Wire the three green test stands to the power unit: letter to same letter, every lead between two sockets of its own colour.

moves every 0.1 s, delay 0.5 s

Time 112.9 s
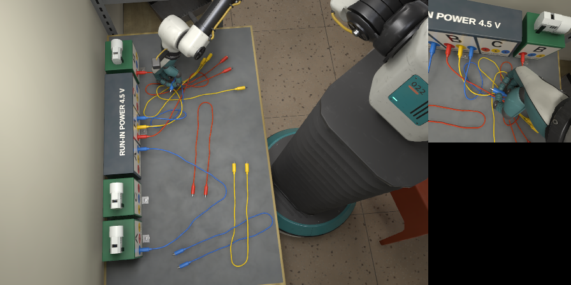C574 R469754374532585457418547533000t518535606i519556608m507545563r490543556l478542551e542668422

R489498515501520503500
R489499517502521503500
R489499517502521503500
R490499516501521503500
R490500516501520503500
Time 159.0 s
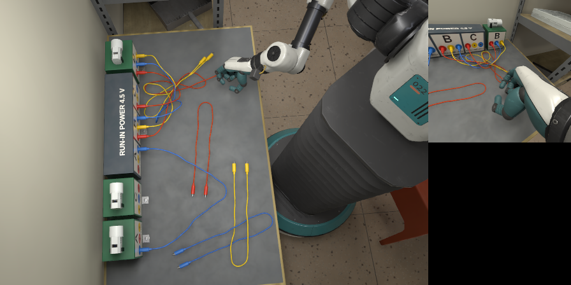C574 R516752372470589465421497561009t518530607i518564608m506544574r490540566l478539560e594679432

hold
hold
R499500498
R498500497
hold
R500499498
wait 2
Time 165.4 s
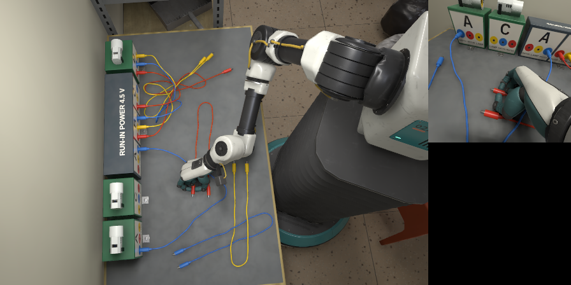C574 R486775290496588453400499507001t518535606i519558608m506544574r490540566l478539560e544702378

R498460495500504499500t502514492i503486491m500500497r500500497l501501498
R494462488500511497500t501510494i502489493m500500497l501501498
R491470483501517496500t502513492i503487491m500500497r500501497l500501498
R489480480501519495500t502516490i503485490m500500497l500500498
R489489480501520495500t502516491l500500498
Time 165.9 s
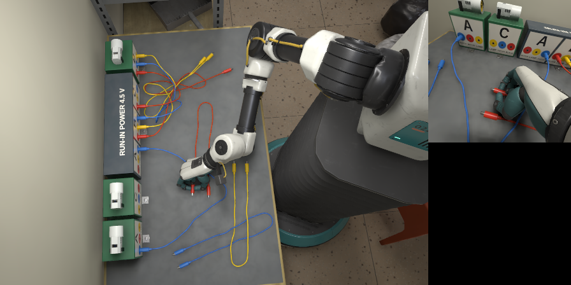C574 R486769290496588453400500507000t518536605i519556608m507544569r490540561l479540555e538696381

R489491480500520495500t502513493i503487492m500501498r500501498l500501498
R489493481500520495500t501511494i502489493
R488494481500520495500i502489494r499502499
R488496480500520495500
R489497480499520495500
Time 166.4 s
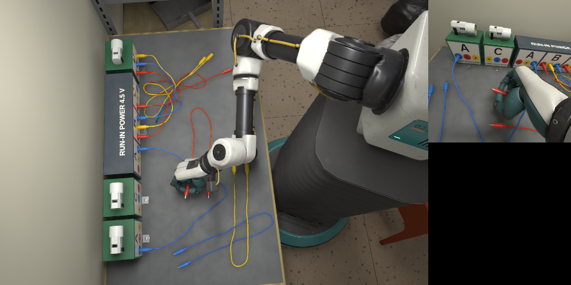C574 R481755285491589455405505529000t518536605i519556607m507544564r490541557l479541552e533700373

R489498480499520496500
R488498480498521496500
R488499480498520496500
R488500481497520496500
R489502481497520496500
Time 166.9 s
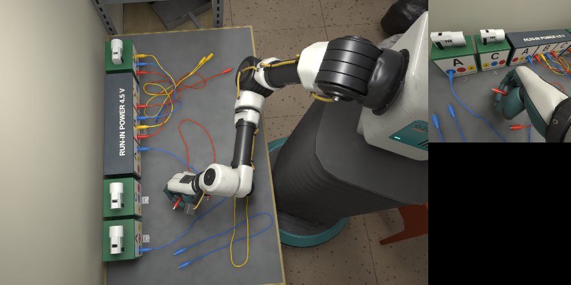C574 R476752276485589458419513557000t518536606i519556608m507545562r490543555l478542550e535712356

R489503481497520496500
R489505481496520496500
R488506481496520497500
R488508482496520497500
R488509482496519498500
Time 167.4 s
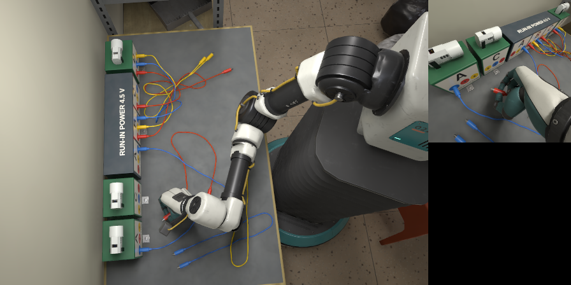C574 R469752267477589461445521581000t518536606i519556608m507545562r490543556l478542550e534718333

R488512485496517498500
R488516488497513499500
R489517492498508499500
R492515496499504500500t502514492i503487491
R496509500t502516490i503485489
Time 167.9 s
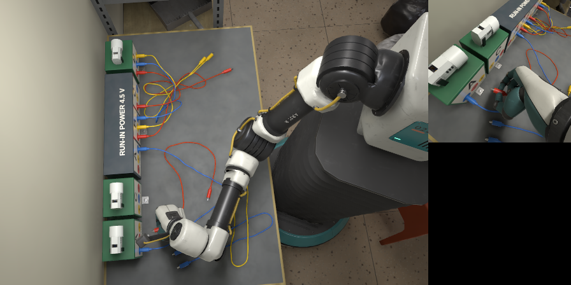C574 R462756257469589465481530593000t518536606i519556608m507545562r490543556l478542550e531715310

R499504501t502516491i503485490
Rt501511494i502489493
R501498501
Rt502511494
hold
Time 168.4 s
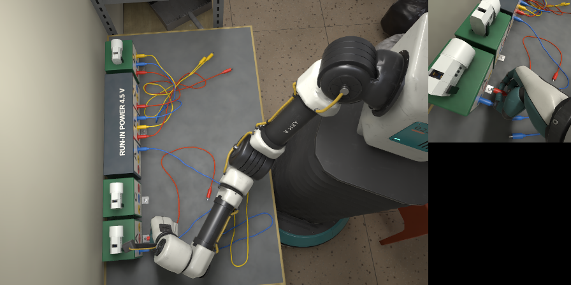C574 R456765252465588467497534594000t518536606i519556607m507545562r490543556l478542550e529711301

hold
R498498501500503499500
R496498501500506498500
R495498501500506498500
R496499501
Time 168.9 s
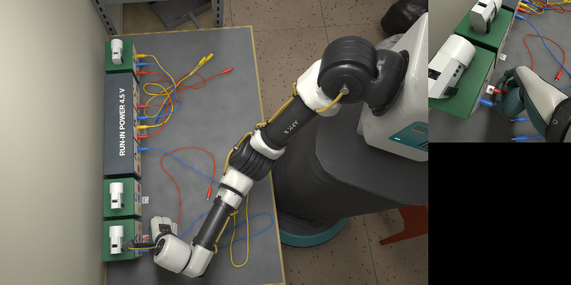C574 R456766252465588467497534594000t518536606i521556608m507545562r490543556l478542550e529711302

R496498500
R497498500
R497497499
R496497499
Rt503513493i500488492
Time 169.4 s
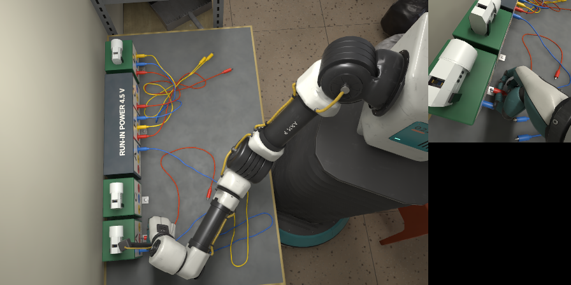C574 R454766253465589470504534594000t518536606i521556608m507545562r490543556l478542550e527709299

Rt504516491i501485490
Rt504518489i502483488
Rt505520487i504482487
Rt505523485i505480485
R499498501t505525483i505478483
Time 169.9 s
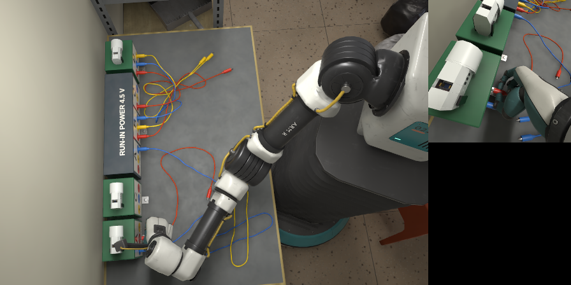C574 R452766252466589470504534594000t517536606i521556608m507545562r490543556l478542550e526708297

R497498502
R495497502
R493497501
R492496500
R491496499
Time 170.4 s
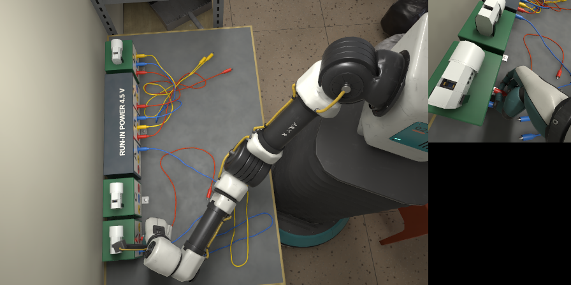C574 R452766252465589469504534594000t518536606i519556607m507545562r490543556l478542550e526708297

R491495498
R490495497
R489495496t504523483
R489495496
R491495497
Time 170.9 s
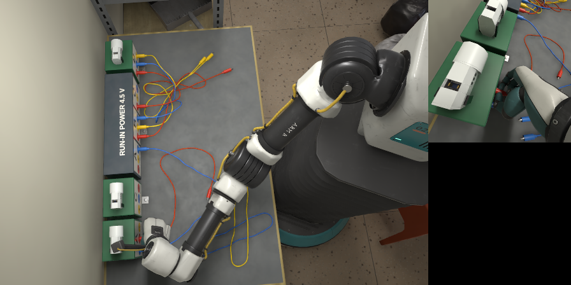C574 R450766252466589470504534594000t518536606i519557608m507545562r490543556l478542550e525706296

R499496500
R505497502
R505498502
hold
Rt505521484i505478483
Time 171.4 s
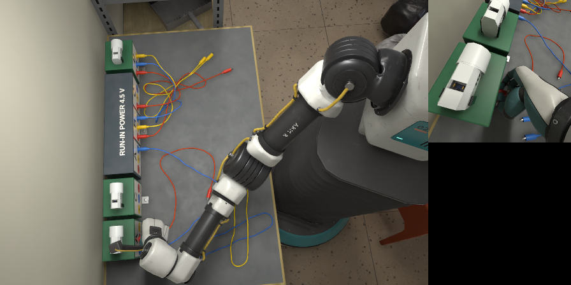C574 R449765252466589470504533594000t514538604i518558608m507545562r490543556l478542550e524705294

Rt505523483i505477482
Rt505521485i505478484
Rt502510494i502489494
R504498501t500499500i500501500
Rt500498500i500503500
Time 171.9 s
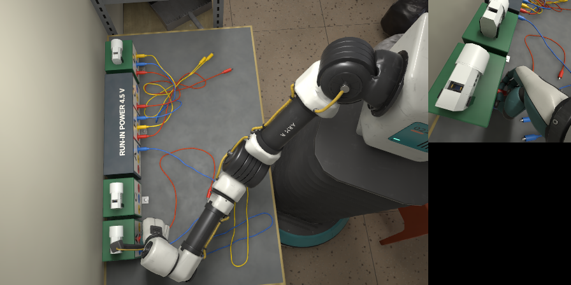C574 R450765252465589470504534594000t516537605i519557608m507545562r490543556l478542550e525707297

R504498501t500496501i500505500
R504497501t500494500i499506499m500499504r500499502l500499501
R504495502t501495500i499504500m500499506r500498506l501498505
R507490503t501498500m500500507r500499504l500498504
R511484505m500500506r500497504l500500504
R519478507500498500500m500500505r500499505l500499504
R526475510500496500500m500499504l501499504
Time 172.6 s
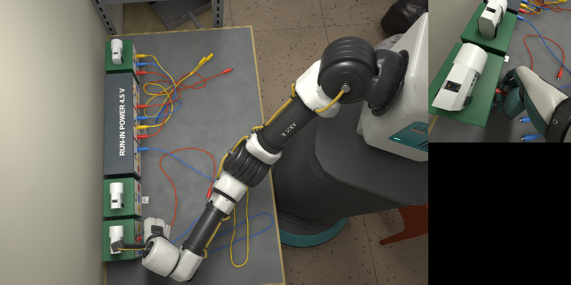C574 R451765252465589470504534594003t516534606i519560608m507545562r490543556l478542550e525707297

R526479511500490500500r500501503
R522487511501484500500r500500502l501500502
R517493511501480500500r500500501
R515496510501479501500
R514497509501479501500
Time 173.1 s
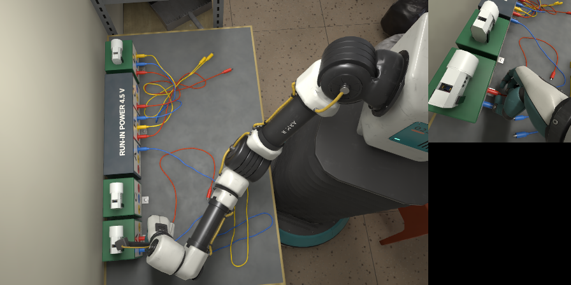C574 R457759254466589469502534594009t517530606i518564608m507544572r490540564l478539557e528712305

R514498509501479500500
R514497509501479500500
R514497509501479500500
R514497509501479500500
R514498509501479500500
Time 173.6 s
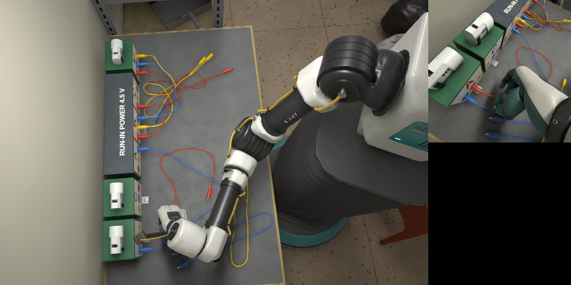C574 R466754259475589461475533591008t517530606i518564608m507543574r490540566l479539560e532716320

R514498509501479500500
R514498508501479500500
R514498508502479500500
R515498508502479500500
R515498508502479499500
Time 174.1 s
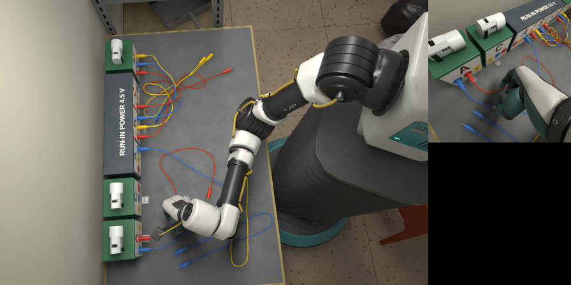C574 R474754263490590457444531577008t517530606i518564608m507543574r490540566l479539560e533717335

R514498507501479499500
R513499507501479500500
R514499507502479500500
R514499507502479500500
R513499506502479499500
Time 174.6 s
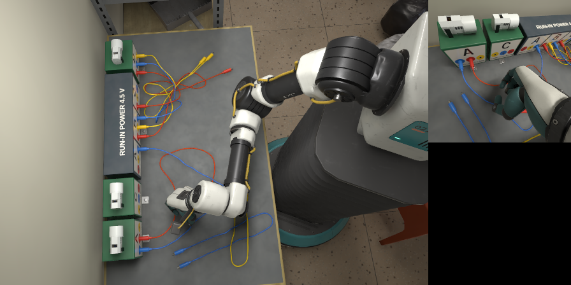C574 R480753267504591458422529555008t517530606i518564608m507543574r490540566l479539560e532714346

R513500507502479499500
R512500507501479500500
R512501507501479500500
R513500507501479500500
R513500507502479500500
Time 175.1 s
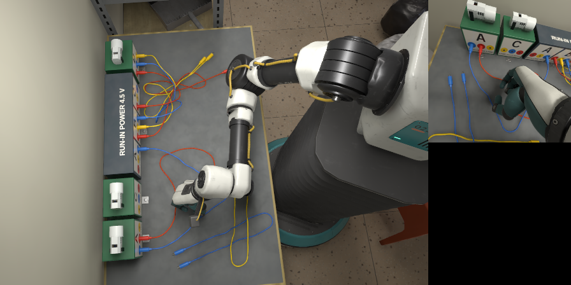C574 R488753272520592466406529521008t517530606i518564608m507543574r490540566l479539560e526704362

R512500506502479500500
R512500506502479499500
R512499506502479499500
R513500506502479500500
R514502505501479500500
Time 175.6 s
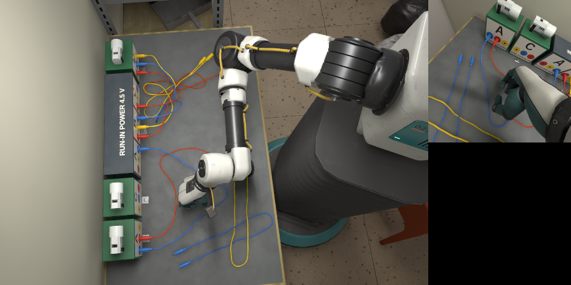C574 R494754277531593478405529487008t517530606i518564608m507543574r490540566l479539560e517691371

R515505506500479499500
R515508507500480498500
R515511508500480497500
R515511507499479497500
R513510507499479497500
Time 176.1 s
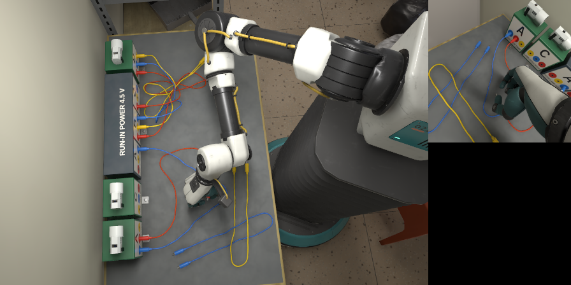C574 R500754281536593493415530458008t517530606i518564608m507543574r490540566l479539560e508677372

R509508505500479498500
R505507504500479499500
R504505504500479499500
R503505504499479499500
R503504504499479499500
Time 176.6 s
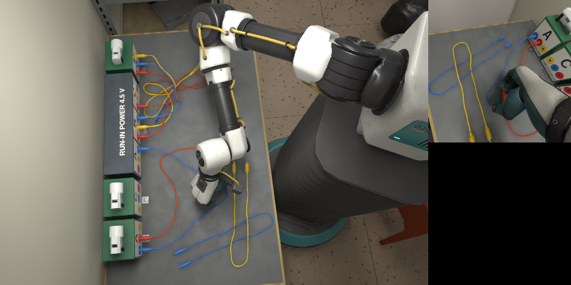C574 R508759285540591507439532428008t517530606i518564608m507543574r490540566l479539560e506672373

R503503504498479499500
R503502504497479499500
R503501504496479499500
R504501504496479499500
R505501504496479499500
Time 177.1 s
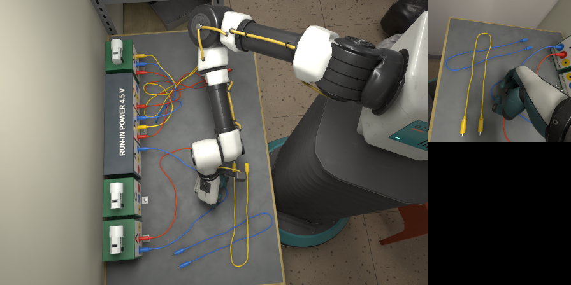C574 R510762289537591519466533412008t517530606i518564608m507543574r490540566l479539560e505672372

R506501505497479499500
R506500506497479498500
R507500505497479498500
R506500505496479498500
R506500505496480498500
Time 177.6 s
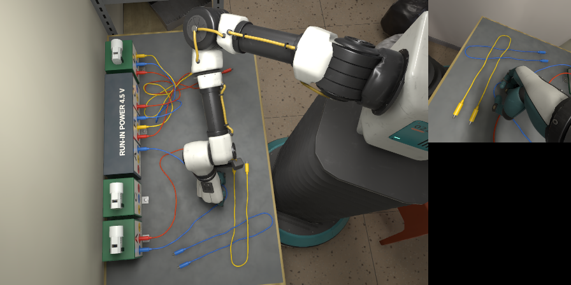C574 R511764291530591527500528404008t517530606i518564608m507543574r490540566l479539560e502670369

R505500505497480497500
R505500504497479496500
R505500504497479495500
R504499505497480495500
R504499505498480495500
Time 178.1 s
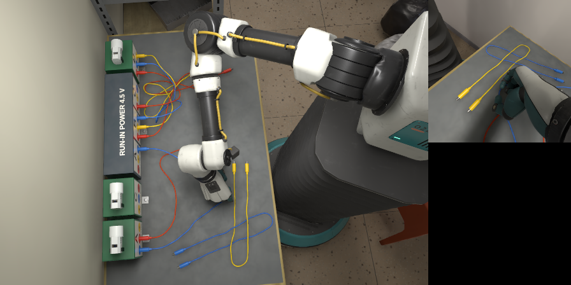C574 R514765295522593531539521410008t517530606i518564608m507543574r490540566l479539560e503674368

R504499505498480495500
R505500505498480494500
R505499506499479494500
R505499505500481495500
R505499505500483496500
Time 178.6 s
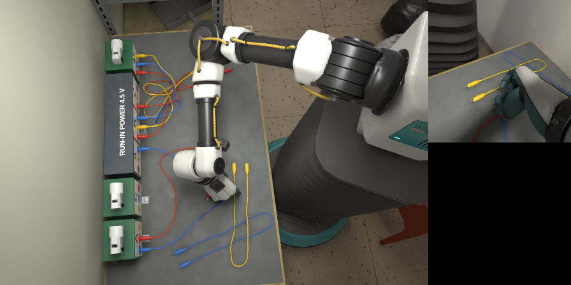C574 R516766298517593532569512428008t517530606i518564608m507543574r490540566l479539560e507683365

R504499504500486497500
R503498503500488497500
R502498501500493498500
R502499500500497499500
R501499500
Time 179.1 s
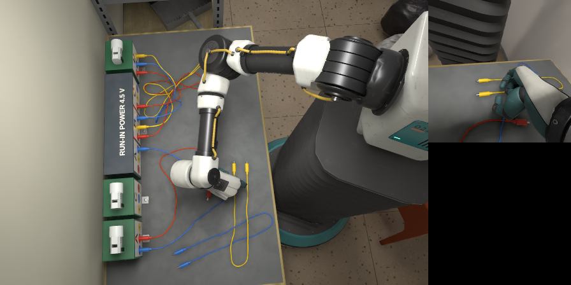C574 R518766301515592535589503455008t517530606i518564608m507543574r490540566l479539560e512693361

hold
hold
hold
hold
R500499500
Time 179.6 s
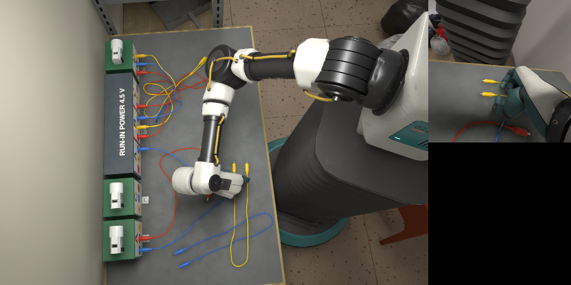C574 R519766302513592536595499469008t517530606i518564608m507543574r490540566l479539560e515697359

hold
R501499500
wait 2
R502503504
R504508509
R505513513501500501500
R505515513
R504515509
R503514505
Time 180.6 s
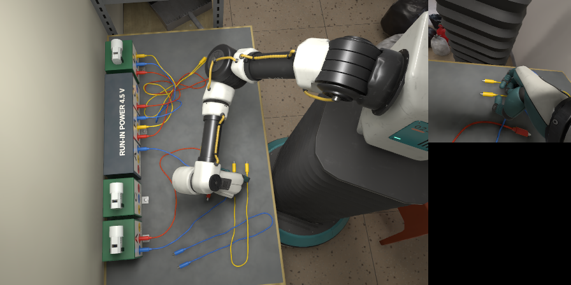C574 R519766303513592537595499468008t517530606i518564608m507543574r490540566l479539560e515697359

R501510501
R501507500
hold
hold
Rt500505500i500495500
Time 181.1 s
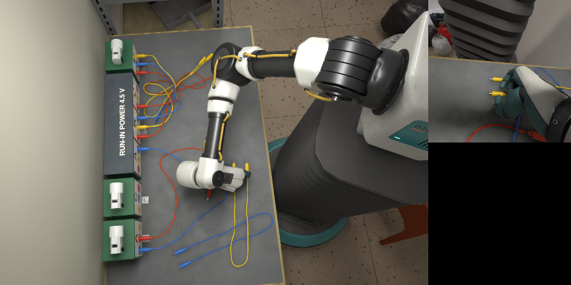C574 R520773308512592537595500468008t517530606i518564608m507543574r490540566l479539560e518698361

hold
hold
Ri501496500
Rt500501499i501496499l500500499
Rt501511494i502488493m500500498r500501498l500500498
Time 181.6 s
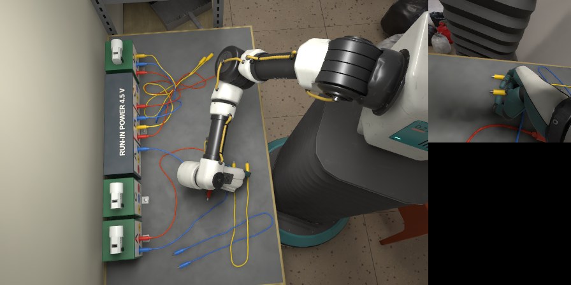C574 R520776308512592537595500468008t517530606i518564608m507543574r490540566l479539560e520701361

Rt502520487i504481486m500500497r500500497l501500497
Rt503523485i505480486m500500497r500500497
R501498499m500500497r500500497l501501497
R501492499t502518490i504483491m500500497r500500497
R501485500t501514493i503487494m500500497r500500497l500500498
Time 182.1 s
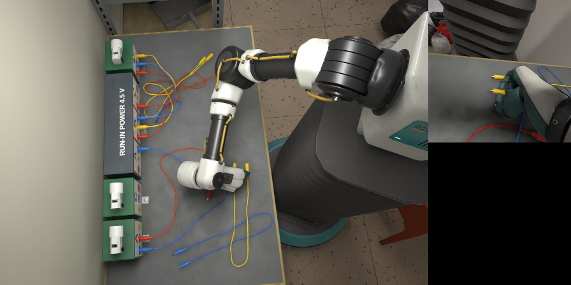C574 R520776308512592537595500468000t518535605i519557606m507543573r490540565l479539559e521701361

R501477500t501510495i502490495m500500497r500500497l500500498
R500471499m500500497l500500498
R500468499m500500497r500501497l500501498
R500469499t501512493i502489494m500500497l500501498
R501474499m500501498
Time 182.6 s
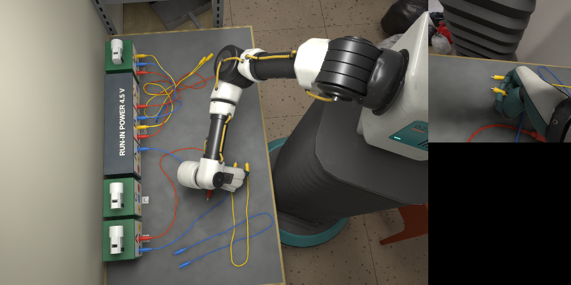C574 R521773308512592537595501468000t518536606i519556607m507543568r490540561l479540555e519699362

R501481499r500501499l500501499
R501489499t501511494i502490494m500501499
Rm500501499r500501499
Rr499501499
hold
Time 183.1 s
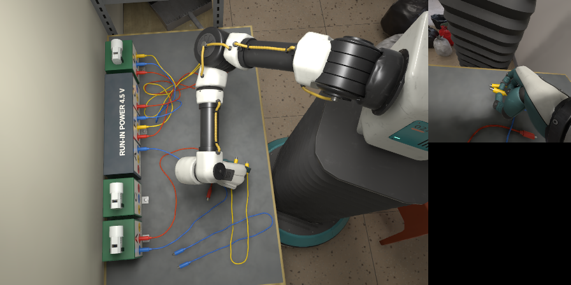C574 R520760308512592537595501469000t518536606i519556607m507544564r490541557l478541552e505682364

hold
B502504497
B508515487
B516527476
B520533470
B518530473
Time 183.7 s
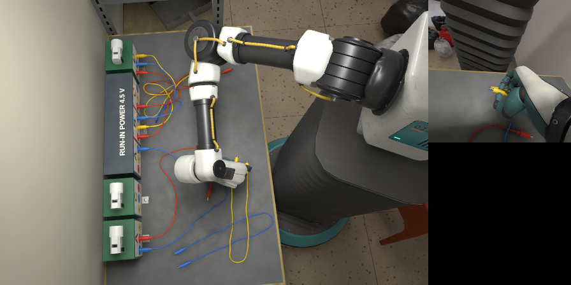C574 R520757308512592537595500468000t518536606i519556607m507545563r490542556l478542551e503677364

B510518485
hold
hold
hold
hold
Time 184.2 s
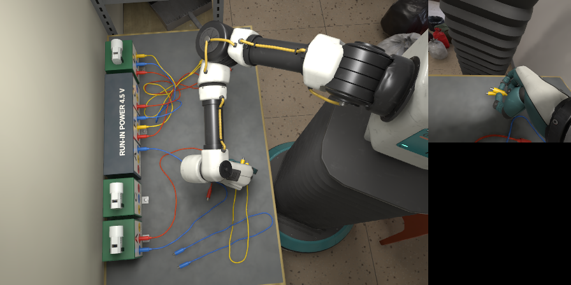C574 R529757304514592536592501462000t518536606i519556607m507545563r490542556l478542551e516678361

hold
hold
hold
hold
hold
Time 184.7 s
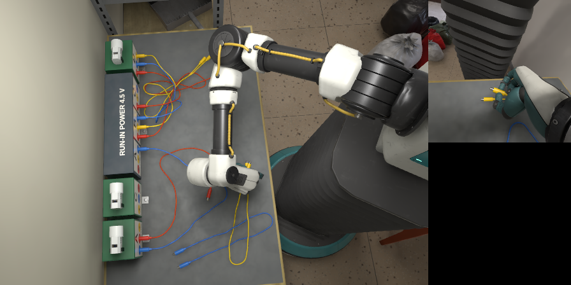C574 R529758304516592536592500460000t518536606i519556607m507545563r490542556l478542551e517677361

hold
hold
R499498497501503501500
R497498495502506502500
R493499493502510503500
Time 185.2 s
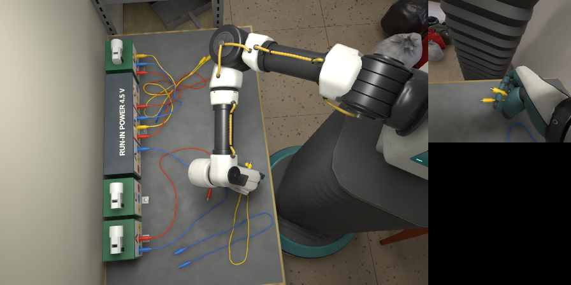C574 R530757303515592536592501461000t518536606i519556607m507545563r490542556l478542551e517677360

R491499491503513504500
R489499489504517505500
R488498488505518505500
R487498487505519505500
R487498486505520505500
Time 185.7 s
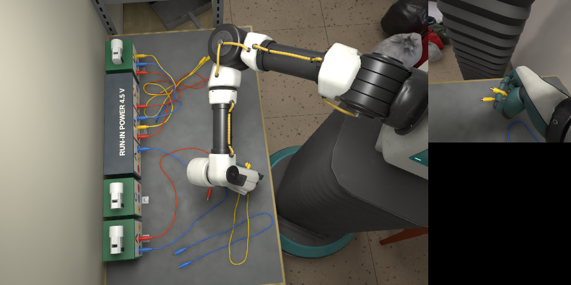C574 R529757302516592537590502456000t518536606i519556607m507545563r490542556l478542551e516676360

R487498486505520505500
R487497486505520505500
R488497486505520504500
R488498486505520503500
R488498486505520503500
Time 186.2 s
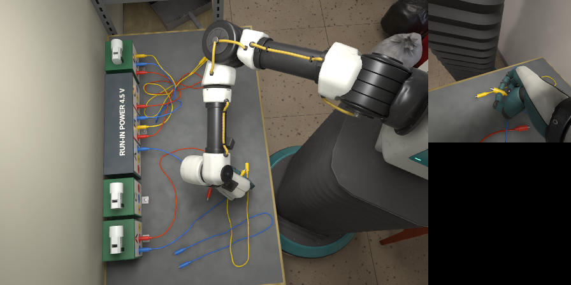C574 R523757297520590538572513432000t518536606i519556607m507545563r490542556l478542551e512670359

R489498486505520503500
R489497486504520503500
R489498485504520502500
R489497486504520502500
R488497486503521502500
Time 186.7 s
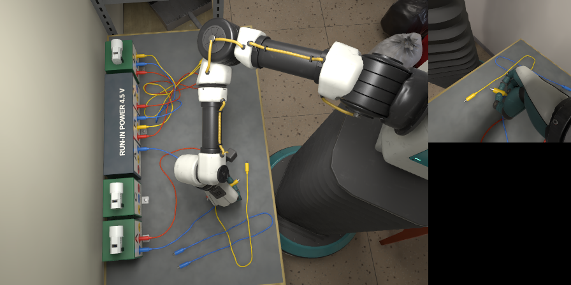C574 R516756291528588538544524413000t518536606i519556607m507545563r490542556l478542551e511668358

R487497486503521503500
R487497487503521503500
R487498488503520502500
R487498491503520502500
R487499493503521502500
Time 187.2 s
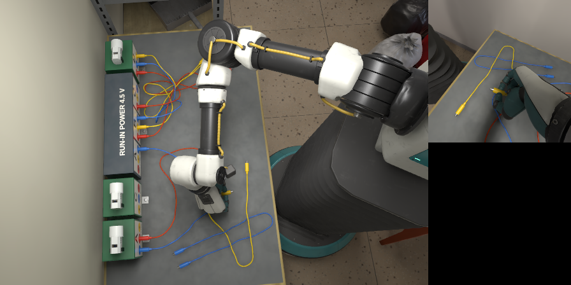C574 R511755285536587535514532406000t518536606i519556607m507545563r490542556l478542551e511669358

R488498494504521502500
R488498495504521502500
R488498495503520502500
R489499496502520502500
R489499497502521502500
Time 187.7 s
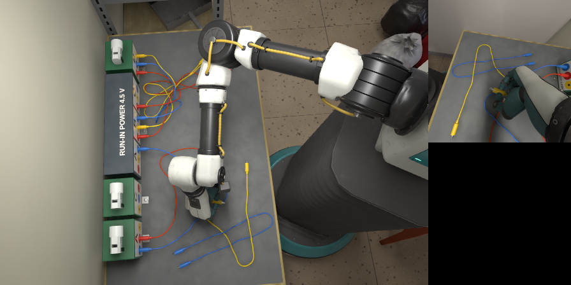C574 R504755278544586524476537410000t518536606i519556607m507545563r490542556l478542551e511669358

R490498497502521502500
R489498497502521502500
R489498497502521502500
R489499497502521502500
R489499496502521501500
